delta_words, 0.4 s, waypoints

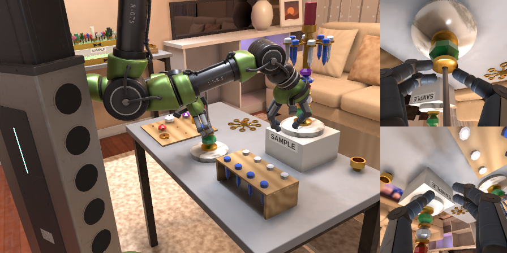R 251 358 828, 4 94 34, -99 0 11, 31, tips 0 -24 146, 12 24 147, -12 24 147. L 40 455 1029, 41 91 1, 10 -5 99, 26, tips 0 23 130, 12 -24 131, -12 -17 128. Base. Camera 538, -3 39 92, 100 7 0

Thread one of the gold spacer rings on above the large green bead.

R open 1t500500500i500500500m500500500 L down 4 open 7t500504500i500496500m500495500 B500500500
